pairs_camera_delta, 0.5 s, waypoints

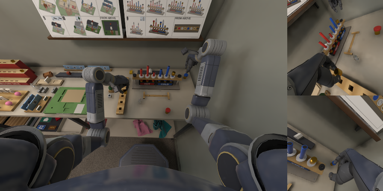R 286 -178 634, -1 55 83, 12 -83 55, 19, tips 15 23 125, 15 70 125, 7 43 74, -10 40 66, -21 38 59. L -122 -32 616, 0 56 83, -66 62 -42, 9, tips 15 -30 124, 15 -63 125, 7 -44 64, -10 -41 57, -22 -41 52. Base. Camera 609, 0 -56 -83

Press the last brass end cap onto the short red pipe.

R: position x=+0 y=+0 z=+0 grip=+1 thumb thumb_x=+0 thumb_y=+0 thumb_z=+0 index index_x=+0 index_y=+0 index_z=+0 middle middle_x=+0 middle_y=+0 middle_z=+0 ring ring_x=+0 ring_y=+0 ring_z=+0 little little_x=+0 little_y=+0 little_z=+0 | L: position x=+99 y=-74 z=-9 rotation rx=+0.3 ry=+1.3 rz=+1.9 grip=-9 thumb thumb_x=+2 thumb_y=-18 thumb_z=-6 index index_x=+3 index_y=+17 index_z=-6 middle middle_x=+0 middle_y=-1 middle_z=-1 ring ring_x=-1 ring_y=-3 ring_z=-2 little little_x=+0 little_y=+0 little_z=+0 | base forward=+0 left=+0 turn_left=+0.0
